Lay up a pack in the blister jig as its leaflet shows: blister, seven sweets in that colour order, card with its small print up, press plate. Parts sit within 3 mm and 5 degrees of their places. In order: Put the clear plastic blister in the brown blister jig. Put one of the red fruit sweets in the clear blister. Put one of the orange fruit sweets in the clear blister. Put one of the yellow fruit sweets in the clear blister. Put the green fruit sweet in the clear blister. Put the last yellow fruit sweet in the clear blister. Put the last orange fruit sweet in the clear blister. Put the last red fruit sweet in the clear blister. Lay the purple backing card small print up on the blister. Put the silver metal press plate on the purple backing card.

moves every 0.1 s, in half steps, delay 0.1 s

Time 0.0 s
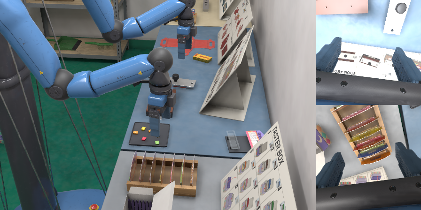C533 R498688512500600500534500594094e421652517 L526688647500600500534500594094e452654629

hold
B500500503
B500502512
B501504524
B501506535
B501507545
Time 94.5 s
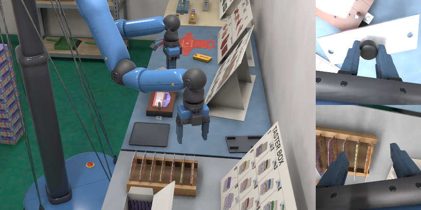C533 R524710522500600500598500521077e465671573 L511715656500600500476500597031e437669685

L482484454500536500500
L482486454500536500500
L482486454500534500500
L483488451500536500500
L483490451500536500500
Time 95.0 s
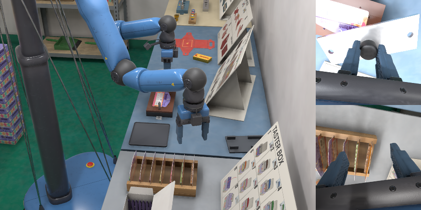C533 R524710522500600500598500521077e465671573 L506712643500600500510500599031e437668679

L483492451500534500500
L481494452498534501500
L482496454498536501500
L486506463500532500500
L489516471500528500500
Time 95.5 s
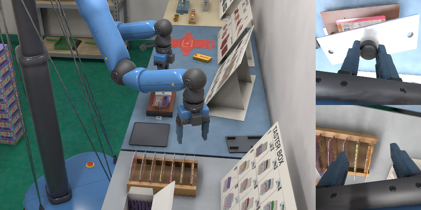C533 R524710522500600500598500521077e465671573 L502711630499600500543500590031e436666673

L494514485499516498500
L498506497
L500502500500500500500
L500498500
hold
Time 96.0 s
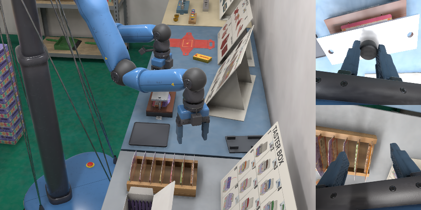C533 R524710522500600500598500521077e465671573 L501715627500600500552500585031e435666672

hold
L498510501
L497520502500500497500
L497522502
L500518500
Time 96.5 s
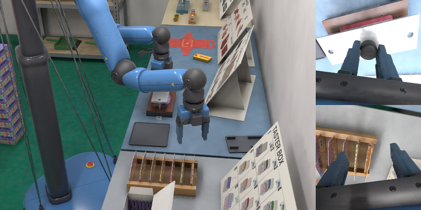C533 R524710522500600500598500521077e465671573 L500718627501600500552499585031e435666672

L500518500
L498518501
L498518501
L500514500
L500508500
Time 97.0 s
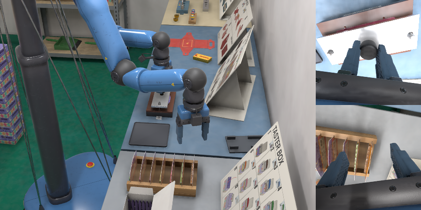C533 R524710522500600500598500521077e465671573 L500723627501600500552499585031e434667672

L500504500
hold
L497500500
hold
hold
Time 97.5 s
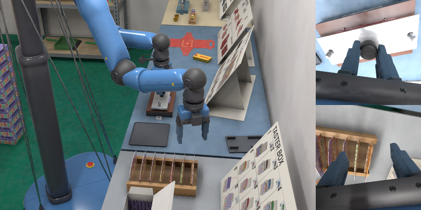C533 R524710522500600500598500521077e465671573 L500725627501600500552499585031e434667672

hold
L500500500500500500519
hold
hold
L498498501
hold
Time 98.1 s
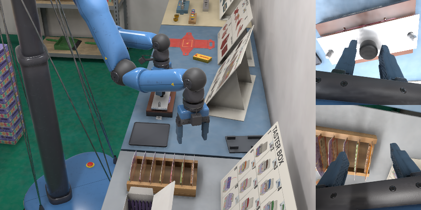C533 R524710522500600500598500521077e465671573 L500725627501600500552499585049e434667672

hold
L500492500500500500506
L500476500500500503500
L500456500500500503514
L500434500
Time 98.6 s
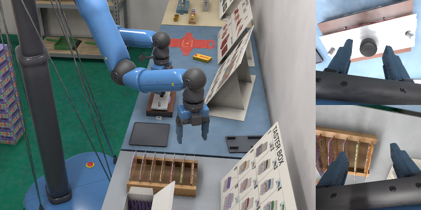C533 R524710522500600500598500521077e465671573 L500721627500600500552500585063e434666672

L500430500500500500511
L500442500
L500462500
L500480500
L500492500
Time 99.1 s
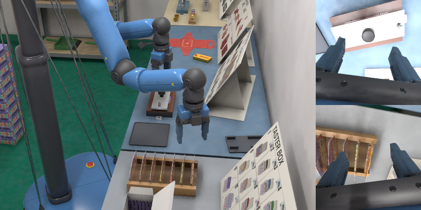C533 R524710522500600500598500521077e465671573 L500707627500600500552500585081e436665671

hold
hold
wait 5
L498498501
hold
hold
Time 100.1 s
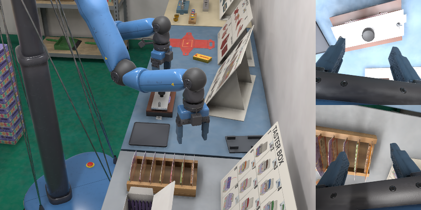C533 R524710522500600500598500521077e465671573 L500706627500600500552500585081e436665671

L500500500
hold
hold
hold
hold
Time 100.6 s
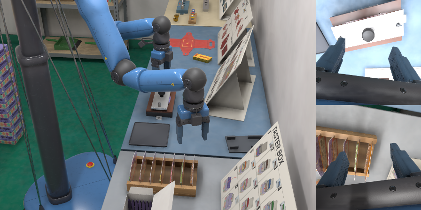C533 R524710522500600500598500521077e465671573 L500706627500600500552500585081e436665671

done
